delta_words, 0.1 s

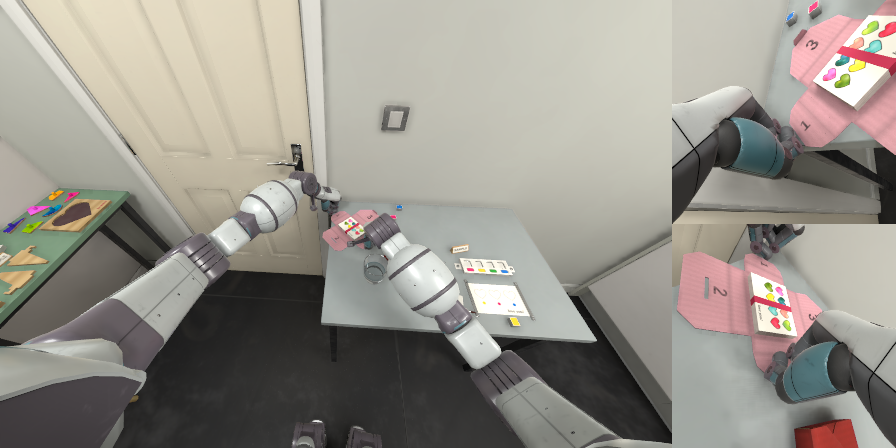R 151 732 522, 19 98 -5, -5 6 100, 0, tips 47 78 127, 30 53 79, 7 50 80. L -34 743 744, -10 98 19, -89 0 -46, 0, tips 47 -79 126, 30 -53 79, 8 -50 80. Base. Camera 1539, 0 75 66, 100 0 0

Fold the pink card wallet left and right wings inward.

R right 32 up 1 near 13 tipaway 0t499503498i500500500m500500500 L right 1 down 5 tipleft 1t498498500i499500501m500500500
